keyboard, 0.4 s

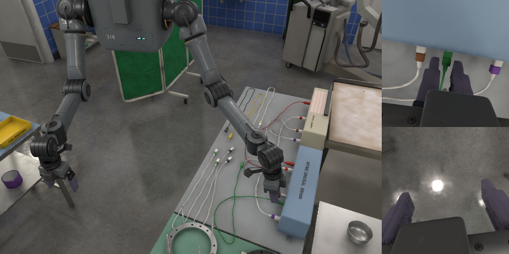R -523 895 725, 0 100 0, -98 0 19, 94. L 292 936 682, 21 97 -9, -41 0 -91, 18. Base. Camera 996, -2 65 76, 100 3 0

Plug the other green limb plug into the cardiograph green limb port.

L> a17 r24 w26 q10 j1
